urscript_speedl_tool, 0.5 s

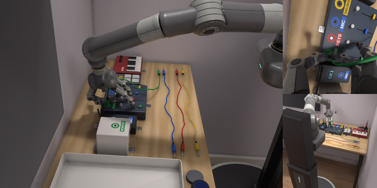R -111 699 1034, 13 96 23, 98 -17 13, 8, tips 0 -19 157, 30 94 176, 0 12 159, -30 99 175. Base. Camera 1564, 2 54 84, 100 -4 0

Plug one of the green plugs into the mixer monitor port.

speedl(in_tool([0.007, -0.008, -0.021, 0.01, 0.00, 0.00]), a=5)
rq_move(255)
set_thumb([0.000, -0.024, 0.015])
set_index([0.000, 0.024, -0.012])
set_middle([0.000, 0.034, 0.028])
set_ring([0.000, 0.024, -0.014])
set_base([0.000, 0.000, 0.000])
